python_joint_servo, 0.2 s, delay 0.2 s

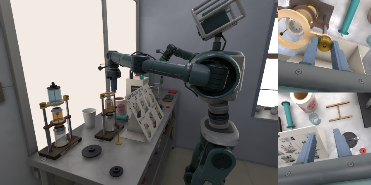R joints 125 83 -101 130 -97 81 47, 420 -327 362, 57 0 -82, 1 -100 1, 35. L joints 97 -1 -89 38 -86 96 45, 600 28 278, 0 0 -100, 9 -100 0, 27. Torso joints 493. Base. Camera 113 872 508, 34 -91 -26, -94 -35 0
right.servo_j([2.180, 1.447, -1.763, 2.274, -1.696, 1.420, 0.822])
right.gripper.move(0.035)
left.servo_j([1.691, -0.023, -1.562, 0.665, -1.503, 1.671, 0.784])
left.gripper.move(0.027)
torso.move(0.493)
base.move(0.000, 0.000, 0.000)

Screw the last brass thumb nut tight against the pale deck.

left.servo_j([1.690, -0.019, -1.552, 0.672, -1.512, 1.673, -0.088])
left.gripper.move(0.021)
